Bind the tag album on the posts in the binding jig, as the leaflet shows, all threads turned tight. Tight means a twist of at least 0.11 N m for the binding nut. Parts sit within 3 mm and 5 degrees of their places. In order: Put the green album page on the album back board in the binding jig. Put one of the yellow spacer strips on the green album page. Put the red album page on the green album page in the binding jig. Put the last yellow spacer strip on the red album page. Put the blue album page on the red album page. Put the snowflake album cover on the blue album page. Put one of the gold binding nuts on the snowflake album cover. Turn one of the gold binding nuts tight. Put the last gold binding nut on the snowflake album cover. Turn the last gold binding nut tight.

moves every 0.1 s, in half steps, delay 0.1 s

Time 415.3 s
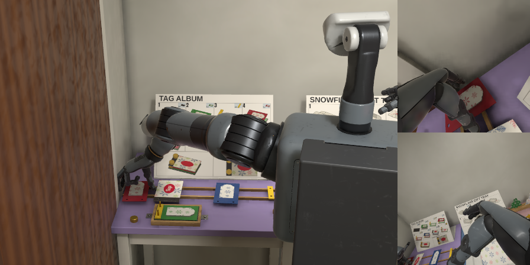C524 R627643607420550534539501592096t517487622i529606623m506607625r482607621e687680512 L446740664496600500600504498094t517509623i528400625m506398625r487460567e483649586

L477488494i500502500m500504500
R492498502 L480482494i500499498m500501499
L483480493i500497498
L485478494
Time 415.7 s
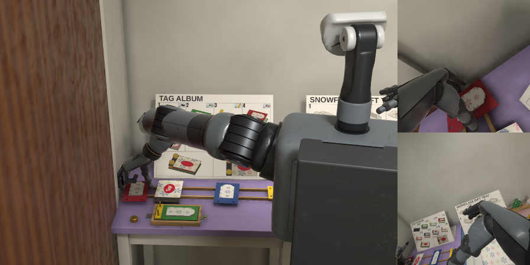C524 R626643608420551533539501592096t517487622i529606623m506607625r482607621e687680512 L445738664498600500600502498080t517503625i528404626m506410626r487460567e480646585

R501498496 L486480495t500502499i500497499m500493499
L485486497t500500499i500501500m500491499
Li500501500m500489499
R496500499 Lt500499500m500488498
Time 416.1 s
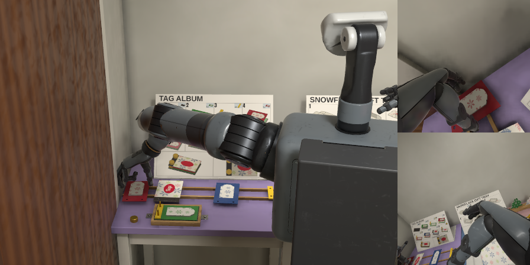C524 R626642608420551533539501592096t517487622i529606623m506607625r482607621e687680512 L445736663499600500600501498081t517504623i528403625m506410626r487460567e480645585

Lm500487497
Lt500501501i500499500m500486497
L485494497t500506500i500496501m500479496
L487492498m500478495
L487490498i500497500m500478494
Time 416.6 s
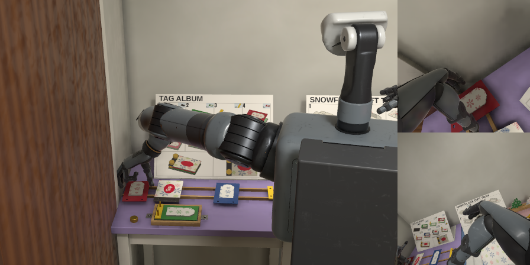C524 R626643608420551533539501592096t517487622i529606623m506607625r482607621e687680512 L446736663499600500600501498092t517508623i528400625m506401626r487460567e480645585

L485490497i500498500m500482494
Lm500484495
L483492496i500499500m500486495
hold
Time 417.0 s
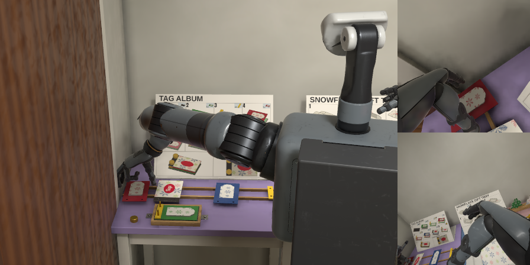C524 R626643608420551533539501592096t517487622i529606623m506607625r482607621e687680512 L447736664499600500600501498096t517509623i529398625m506395624r487460567e480645585

Lm500487495
Lm500488495
Lm500488496
L481494496m500489496
L476500496
L475508495
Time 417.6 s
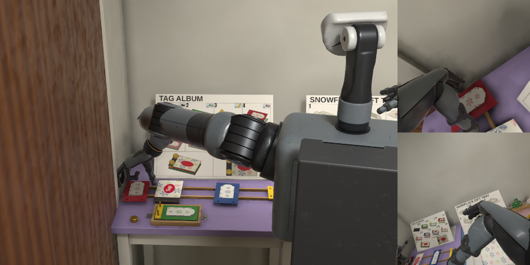C524 R627642607420550533539501592096t517487622i529606623m506607625r482607621e687680512 L447736664499600500600501498096t517509623i529398625m506395624r487460567e480645585

L472514495499500502500
L472520495m500490497
L470526494
L470528494
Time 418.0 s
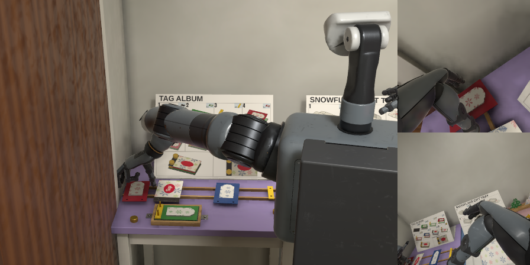C524 R628643607420550534539501592096t517487622i529606623m506607625r482607621e687680512 L447738664496600500600504498096t517509623i529398625m506396624r487460567e482647586

R488498504 L470524494
R488498504 L471518493
L471516493m500489498
L471514493
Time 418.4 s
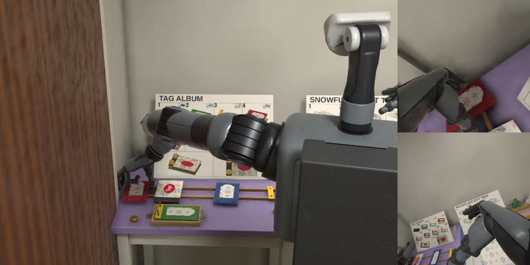C524 R627643607420550534540501592096t517487622i529606623m506607625r482607621e687680512 L446740664495600501600505498096t517509623i529398625m506397624r487460567e484649587

L471512493
hold
L471508493t500494501i500502500m500496498
L471500493i500504500m500502499
L474490492i500504500m500503500
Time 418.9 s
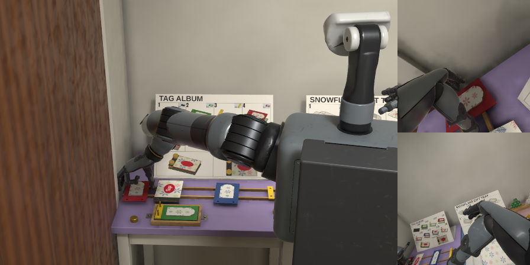C524 R627643607420550534540501592096t517487622i529606623m506607625r482607621e687680512 L446740664495600500600505498091t517507623i529399625m506400625r487460567e483649586

L474484492i500499500m500498499
L478480493t500493501i500502501m500498499r500500498
L481478492t500500499i500502500m500493498r500500499
L480478494t500501500
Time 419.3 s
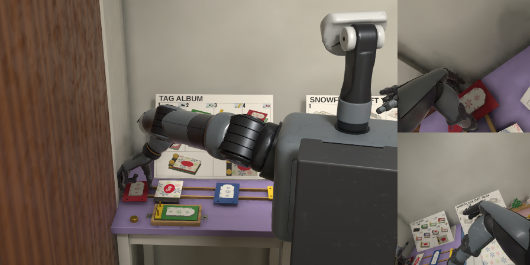C524 R626643608420551533539501592096t517487622i529606623m506607625r482607621e687680512 L445738664498600500600502498078t517501624i528401625m506412626r487460566e480646585

L482486495r500500501
L482492498t500502500m500488498
R497500498 L484494499m500487497
Lm500485497
